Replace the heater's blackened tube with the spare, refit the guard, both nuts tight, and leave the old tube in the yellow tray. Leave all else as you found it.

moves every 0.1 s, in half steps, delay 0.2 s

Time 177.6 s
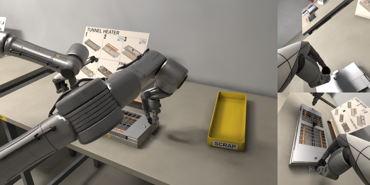C527 R510633451500600500467500594009t516533634i517568635m507548568r489547560e475566357 L419634506500600500576500435010t515468634i517433635m507452568r489454561e355555473

R538522474500584497500t500516495e479472470 L453500507499582499500t500484495i502515495r500500499
R528542480501578499500t500516495e474462501 L456502507499582499500t501482494i503517494
R515554490500566497500t500516495e470456532 L458508508499580499500t501483495
R503558495500552497500t500516495e468456558 L463518506499580499500t500483495m500500499
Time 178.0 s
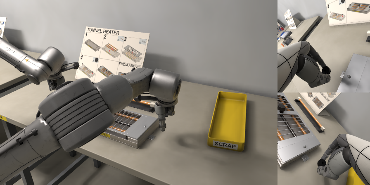C527 R519638446499600499525501597009t516533634i517568635m507548568r489547560e471560350 L410634508500600500528500404009t516468634i517433635m507451568r489454560e335546482

R499550499500536497500t500516495e466458570 L470530505499576499500t500484495
R497536497500524497500t500516495e469466568 L479546503499568499500t500483495
R497522497501514499500t500516495e479478551 L489554502500558497500t501483495
Rt500516495e488490529 L496552501500548497500t501483495
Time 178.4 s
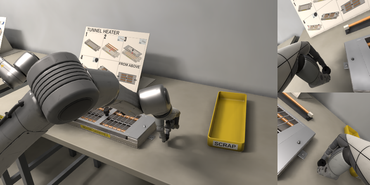C527 R520649445500600499552501586009t516533634i517568635m507548568r489547560e465552361 L405640508499600500474500403009t516468634i518433635m507451567r489454560e318548492

Rt500516495e498498513 L499542501499536499500t501483495
Rt500516495 L497530500499524499500t501483495
Rt500516495 L497518503499514499500t501483495
Rt500516495 Lt500486496i501514495
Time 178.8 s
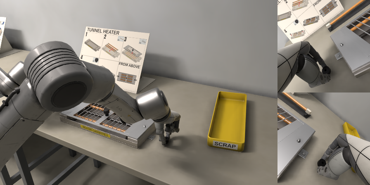C527 R520650445500600500554500584009t516533634i517568635m507548568r489547560e463550364 L404649508500600500448500414009t516468634i518433635m507451567r489454560e312555498

Rt500516495 L499502501t500491498i500509497
Rt500516495 Lt500493498i501508498
Rt500516495 Lt500493498m500500501r500500501
Rt500516495 Lt500492498i501508498
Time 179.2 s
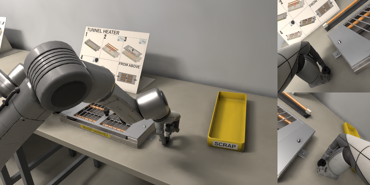C527 R520650445500600500554500584009t516533634i517568635m507548568r489547560e463550364 L404650508500600500446500416010t515468634i517432635m507451567r489454560e312556499

Rt500513496i502487496e503504503 Lt500494499i501507499
Rt500505499i501495499e507508499 Lt500498500i500502500
Rt500499500i500501500e510510494 Lt500501500i500500499m500500499r500500499
Re510512491 Li500499500
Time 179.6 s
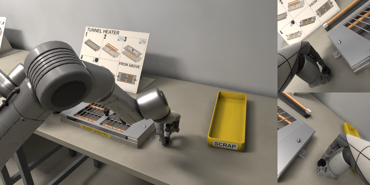C527 R520650445500600500554500584009t516532634i517568635m507548568r489547560e463550364 L404650508500600500446500416011t515469634i517432636m507451568r489454561e312556499

Ri500501500e509510492 Li500499500
Rt500499500e507508496 Lt500501500i500499500
Rt500498500i500502500e506506500 Lt500502500i500498500
Rt499494500i500507500m500500502r500499503 Lt499506500i500493500m500500502r500501503
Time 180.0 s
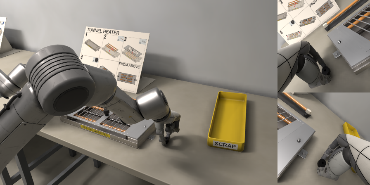C527 R520650445500600500554500584012t515531634i517570636m507549568r489547560e464552362 L404650508500600499446500416013t515470634i517430636m507452567r489454560e312556499

Rt499491500i500510500m500499507r500498506e504504502 L497496500t499509500i500490500m500501504r500502506
R496484498t498490500i499511500m500498508r500497507e511510482 L497484500t498510500i499489500m500501506r500503507
R494468500t498491500i499509500m500499508r500498507e518520460 L497468500t499509500i500490500m500500506r500502507
R496446498m500500505e523528442 L497446497t499505500i500494500m500500507
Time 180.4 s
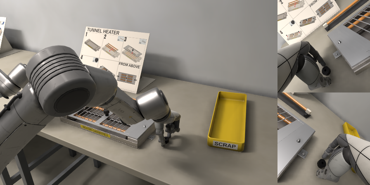C527 R520649445500600500554500584025t514522634i517580636m507547574r489544566e465552360 L404649509500600499446500416026t514479634i517420636m507453571r489456566e311556499

R496432498m500500504r500500503e525532441 L497432497m500500506r500500503
R496428498m500500502e520528453 L497430500m500501505
R496438498e509516474 L497440500r500500501
R497462500e502504493 L497462500m500500501
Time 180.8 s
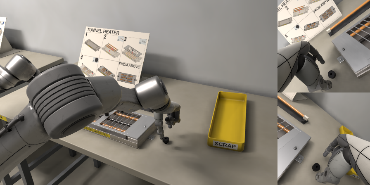C527 R519636445500600501554500584033t513516634i516585635m507547580r489544571e469558348 L404636508500600500446500416034t513484634i517414636m507453580r489457571e308549495

Re501500504
R497496500
hold
L497498500
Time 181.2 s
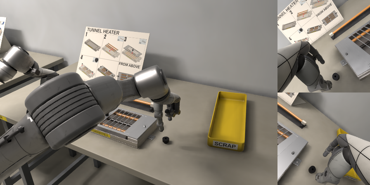C527 R520633445500600500554500584034t513516634i516585635m507547580r489544571e470558346 L404633508500600499446500416034t513484634i517414636m507453580r489457571e307547493

R499496496
R503490489499502499500
R510482478500504497500
R518474466502506496500
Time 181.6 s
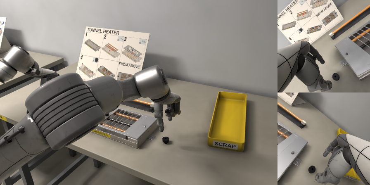C527 R520632444500600500554500584034t513516634i516585635m507547580r489544571e470558345 L404633509500600499446500416034t513484634i517414636m507453580r489457571e307547493

R524470455502508496500
R527468446502510496500
R527470443502510496500
R527474441503510497500e506534449
